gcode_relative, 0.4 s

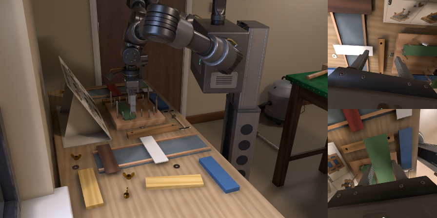R 422 -83 145, 0 0 -100, -96 -29 0, 51. L 440 259 150, 0 0 -100, 12 -99 0, 74. Base. Camera 412 1408 661, -8 -90 -42, -100 8 2

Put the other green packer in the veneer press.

T1 G91 G1 X-18.2 Y79.7 Z-6.9 A0.0 B0.0 C0.0 S41.0
